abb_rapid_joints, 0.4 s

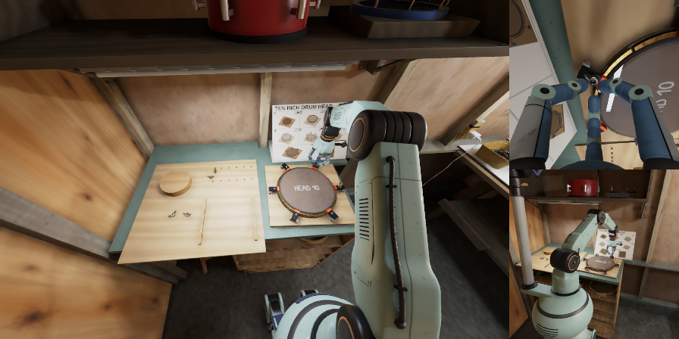R joints 15 48 67 2 58 -158, 597 -159 83, -1 0 -100, -80 61 1, 17, tips 0 -18 145, 13 8 145, -15 8 145. Torso joints 281. Base. Head -5 50. Camera 49 203 707, 64 -6 -77, -9 -100 0
MoveAbsJ [14.6,48.4,66.6,2.3,58.3,-158.4], vmax, fine, tool0;
g_MoveTo 17.4;
Set_thumb [0.0,-18.0,145.4];
Set_index [13.2,7.6,144.7];
Set_middle [-14.6,8.4,144.8];
Set_torso [281.2];
Set_base [0.0,0.0,0.0];
Set_head [-5.0,50.0];

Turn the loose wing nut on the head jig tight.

MoveAbsJ [14.8,48.8,65.9,2.3,58.7,-164.4], vmax, fine, tool0;
g_MoveTo 25.1;
Set_thumb [0.0,-20.6,146.9];
Set_index [18.0,10.0,146.9];
Set_middle [-17.9,10.2,146.8];
Set_base [0.0,-0.1,0.0];
Set_head [-4.9,50.0];
